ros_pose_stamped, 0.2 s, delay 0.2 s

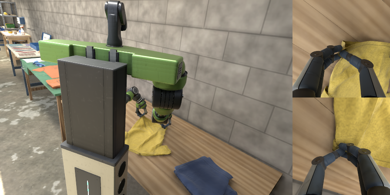R 699 -99 19, 3 0 -100, -24 97 -1, 0, tips 0 1 140, 12 2 144, -12 2 143. L 687 112 79, 23 1 -97, 4 -100 0, 0, tips 0 5 141, 12 -6 144, -12 -6 145. Base. Camera -633 -384 850, 87 31 -39, 36 -93 7
right_pose: {position: {x: 0.6991, y: -0.0993, z: 0.0191}, orientation: {x: -0.123, y: 0.992, z: -0.002, w: 0.017}}
right_gripper: {position: 0.0000}
right_thumb: {thumb_x: 0.0000, thumb_y: 0.0012, thumb_z: 0.1397}
right_index: {index_x: 0.0115, index_y: 0.0022, index_z: 0.1436}
right_middle: {middle_x: -0.0115, middle_y: 0.0022, middle_z: 0.1434}
left_pose: {position: {x: 0.6869, y: 0.1119, z: 0.0789}, orientation: {x: -0.993, y: -0.018, z: -0.116, w: 0.001}}
left_gripper: {position: 0.0000}
left_thumb: {thumb_x: 0.0000, thumb_y: 0.0046, thumb_z: 0.1410}
left_index: {index_x: 0.0115, index_y: -0.0058, index_z: 0.1443}
left_middle: {middle_x: -0.0115, middle_y: -0.0056, middle_z: 0.1445}
base: {forward: 0.0000, left: 0.0000, turn_left: 0.000}

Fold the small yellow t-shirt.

right_pose: {position: {x: 0.7000, y: -0.0991, z: 0.0155}, orientation: {x: -0.124, y: 0.992, z: -0.002, w: 0.017}}
right_thumb: {thumb_x: 0.0000, thumb_y: 0.0170, thumb_z: 0.1297}
right_index: {index_x: 0.0115, index_y: -0.0119, index_z: 0.1362}
right_middle: {middle_x: -0.0115, middle_y: -0.0125, middle_z: 0.1354}
left_pose: {position: {x: 0.6869, y: 0.1118, z: 0.0789}, orientation: {x: -0.993, y: -0.018, z: -0.116, w: 0.001}}
left_thumb: {thumb_x: 0.0000, thumb_y: -0.0132, thumb_z: 0.1308}
left_index: {index_x: 0.0115, index_y: 0.0107, index_z: 0.1362}
left_middle: {middle_x: -0.0115, middle_y: 0.0114, middle_z: 0.1355}
